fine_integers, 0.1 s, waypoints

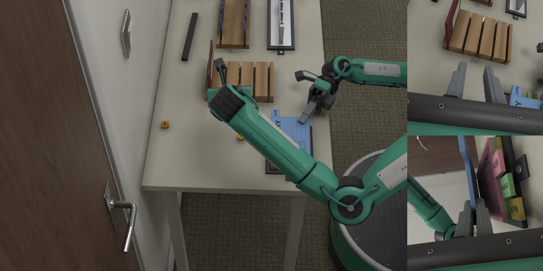R 456 71 56, 51 84 -16, -2 -18 -98, 5. L 659 67 170, -1 -77 -63, -100 -5 6, 26. Base. Camera 606 1165 1345, 8 -62 -78, -100 -6 -5
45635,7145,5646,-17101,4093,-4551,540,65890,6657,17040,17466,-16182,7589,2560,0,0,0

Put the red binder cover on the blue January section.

45611,7115,5663,-17144,3943,-4553,0,72422,-1422,15837,16660,-16686,8293,2560,15,-44,-2
